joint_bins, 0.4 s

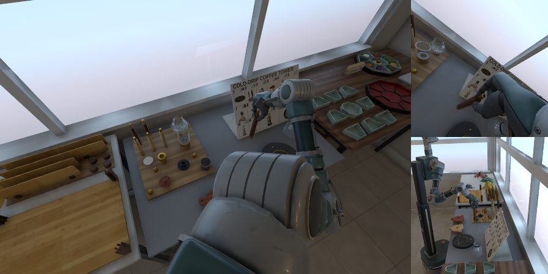R joints -32 22 80 112 49 -84 -12, 145 -612 277, 0 0 -100, 76 -65 0, 5, tips 15 33 124, 15 62 125, 6 45 63, -10 42 56, -22 42 51. Torso joints 811. Base. Head -61 53. Camera 85 -71 804, 29 -53 -80, -88 -48 0

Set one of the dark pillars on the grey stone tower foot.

115 113 159 103 141 140 100 0 128 128 128 128 128 128 128 128 128 128 128 128 128 128 128 128 128 128 128 128 128
